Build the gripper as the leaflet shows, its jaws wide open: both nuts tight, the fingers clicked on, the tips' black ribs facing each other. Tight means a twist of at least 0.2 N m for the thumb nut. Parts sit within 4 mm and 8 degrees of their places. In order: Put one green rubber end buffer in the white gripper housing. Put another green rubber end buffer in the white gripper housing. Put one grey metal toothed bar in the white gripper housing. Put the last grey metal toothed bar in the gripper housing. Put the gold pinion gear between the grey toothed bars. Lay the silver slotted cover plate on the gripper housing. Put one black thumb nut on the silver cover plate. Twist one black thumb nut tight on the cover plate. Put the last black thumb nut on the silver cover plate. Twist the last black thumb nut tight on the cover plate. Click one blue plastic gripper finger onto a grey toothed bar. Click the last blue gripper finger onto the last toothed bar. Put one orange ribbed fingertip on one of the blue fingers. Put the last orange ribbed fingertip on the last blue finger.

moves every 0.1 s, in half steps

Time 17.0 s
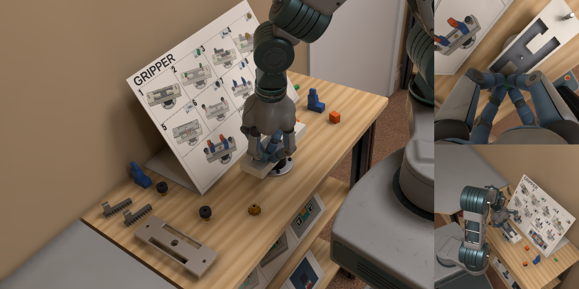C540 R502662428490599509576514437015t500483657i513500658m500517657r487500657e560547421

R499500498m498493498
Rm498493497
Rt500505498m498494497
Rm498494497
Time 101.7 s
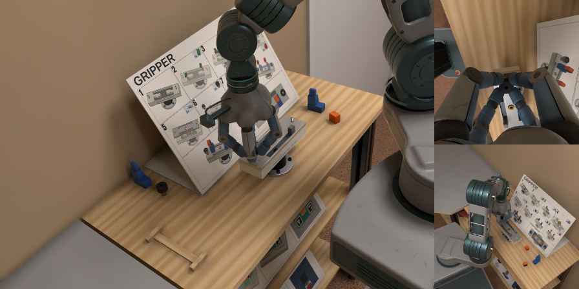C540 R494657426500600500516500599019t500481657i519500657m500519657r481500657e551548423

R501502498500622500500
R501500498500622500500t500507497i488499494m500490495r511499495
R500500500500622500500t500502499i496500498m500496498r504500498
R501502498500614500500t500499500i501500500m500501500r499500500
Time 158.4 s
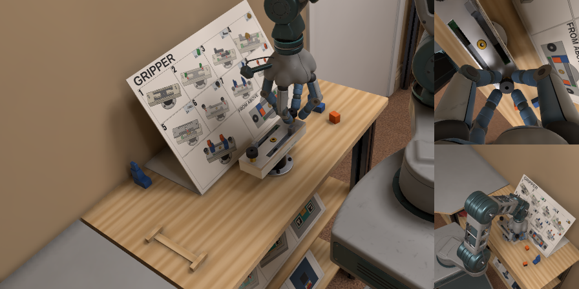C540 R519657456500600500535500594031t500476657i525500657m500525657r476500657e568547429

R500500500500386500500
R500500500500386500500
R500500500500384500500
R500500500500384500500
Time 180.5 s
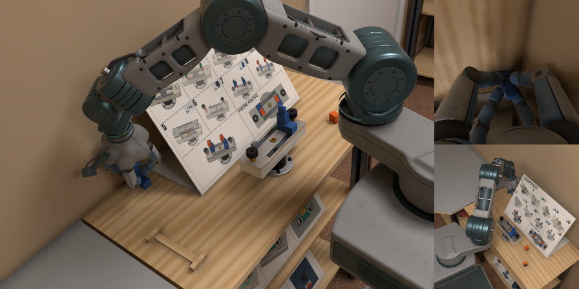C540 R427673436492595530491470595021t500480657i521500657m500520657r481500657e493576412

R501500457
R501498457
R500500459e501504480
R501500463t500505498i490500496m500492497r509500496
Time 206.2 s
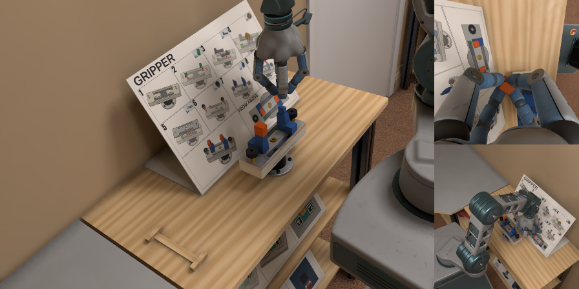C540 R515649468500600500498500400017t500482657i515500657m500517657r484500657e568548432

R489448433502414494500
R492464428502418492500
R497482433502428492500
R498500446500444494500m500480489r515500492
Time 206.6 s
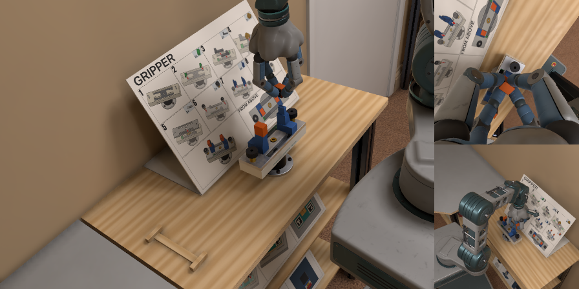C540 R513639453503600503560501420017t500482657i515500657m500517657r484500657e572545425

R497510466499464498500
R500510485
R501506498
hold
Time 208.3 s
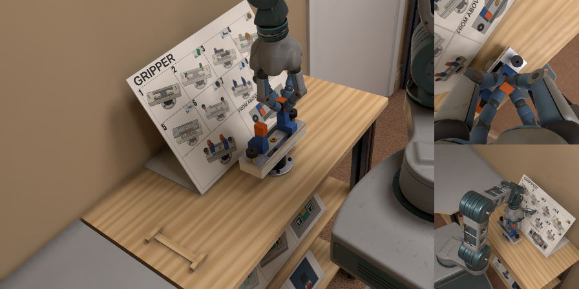C540 R513645449505600503572498431017t500482657i515500657m500517657r484500657e570545425

R500518500t500511494i484500491m499479488
R500516500
R502510501
R501504502
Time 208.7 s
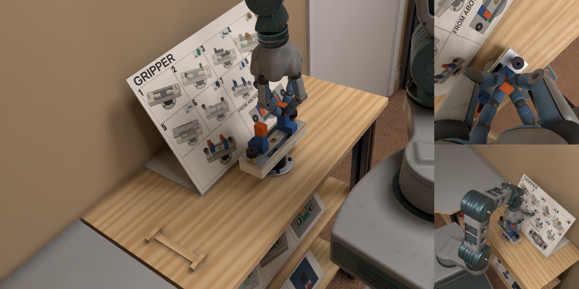C540 R513648449505600503572498431017t500482656i515500657m500517657r484500657e568546426

hold
Rm499479489r514500493
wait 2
Rt500506497i492500496m499489494r507500496
Rt500501500i501500500m500500499r501500500
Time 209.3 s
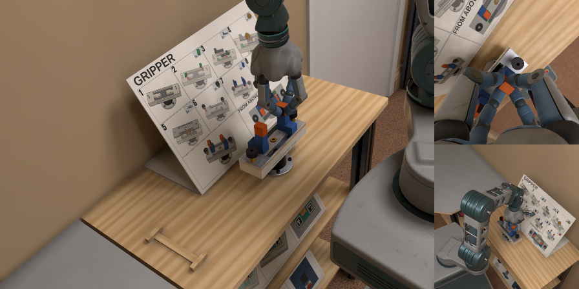C540 R513648449505600503572498431018t500481657i516500657m500518657r483500657e568546426

Rt500498500i502500500m500502500r498500500
Rt500496500i504500500m500504500r496500500
Rt500496500i504500500r496500500
Rt500497500m500503500
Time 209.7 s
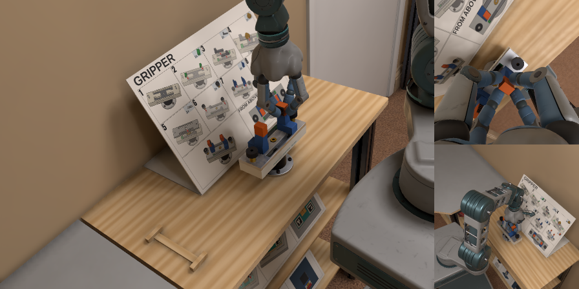C540 R513648449505600503572498431025t500478657i519500657m500521657r480500657e568546426

Rt500499500i504500500m500503500r497500500
Ri504500500r497500500
Rt500499500r497500500
hold
hold
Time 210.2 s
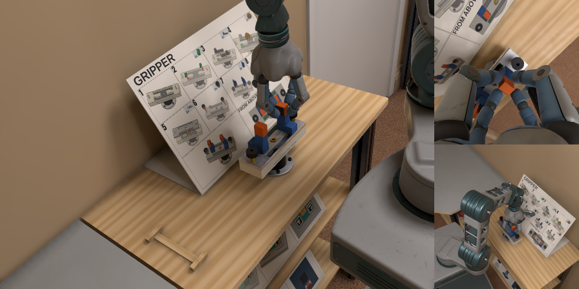C540 R513648449505600503572498431029t500476657i524500657m500524657r476500657e568546426

hold
R500488500
R502476499
R505472497
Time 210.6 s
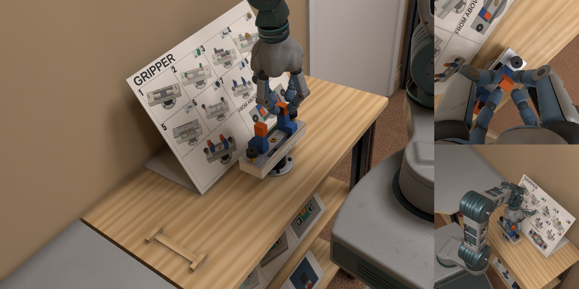C540 R514644449505600503572498431030t500476657i524500657m500524657r476500657e570545425

R508476494
R511480490
R516482486498498501500
R526480480497498503500
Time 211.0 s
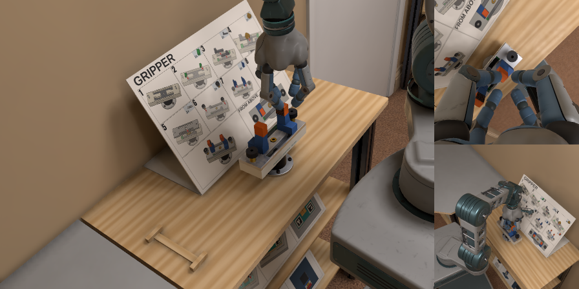C540 R516640446504600502573499431030t500476657i524500657m500524657r476500657e574545423

R536476472497500503500
R548466461497500505500
R555460455497500505500
R555462457
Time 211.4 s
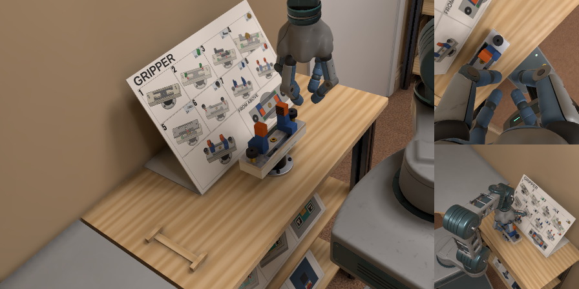C540 R526633438500600501573501431030t500476657i524500657m500524657r476500657e589544419

R544472466
R524484481e528498489
hold
hold
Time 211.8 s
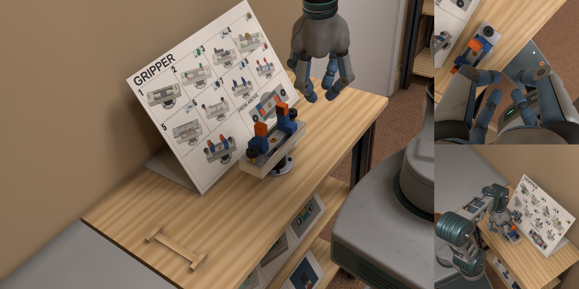C540 R531630434500600501573500431030t500476657i524500657m500524657r476500657e597544416

hold
hold
hold
hold
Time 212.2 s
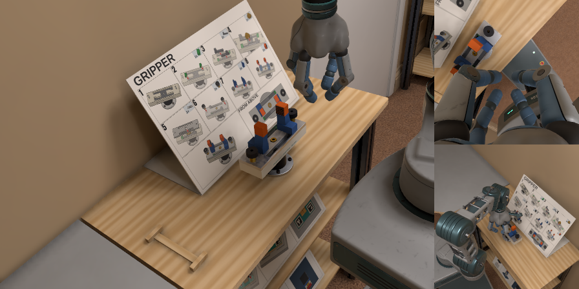C540 R531630435500600500573500431030t500476657i524500657m500524657r476500657e597544416

hold
hold
hold
hold
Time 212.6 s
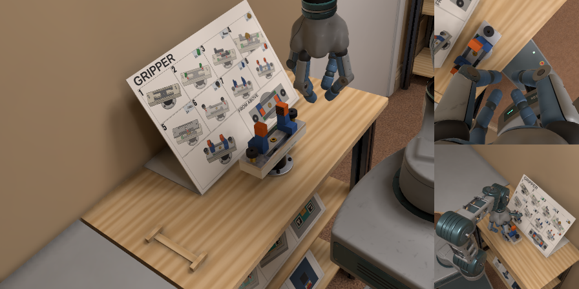C540 R531630435500600500573500431030t500476657i524500657m500524657r476500657e597544416

hold
hold
hold
hold
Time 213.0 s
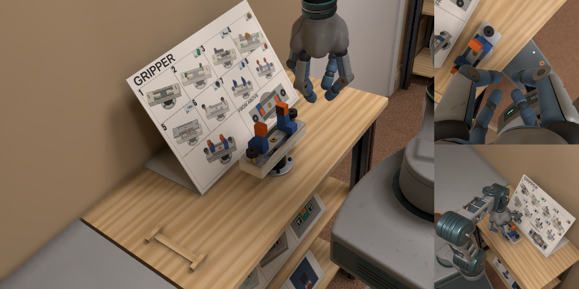C540 R531630435500600500573500431030t500476657i524500657m500524657r476500657e597544416

done
